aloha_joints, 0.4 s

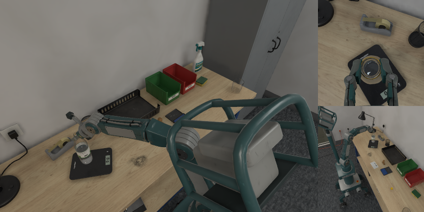R joints -26 19 84 0 32 0, 605 290 255, 63 31 -71, 44 -90 0, 26. Base. Camera -91 415 996, 54 -50 -68, -68 -73 0
[-0.458, 0.326, 1.467, 0.001, 0.563, -0.001, 0.37, 0.000, 0.000, 0.000]

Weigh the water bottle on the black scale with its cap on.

[-0.451, 0.335, 1.544, -0.003, 0.479, 0.004, 0.01, 0.000, 0.000, 0.000]
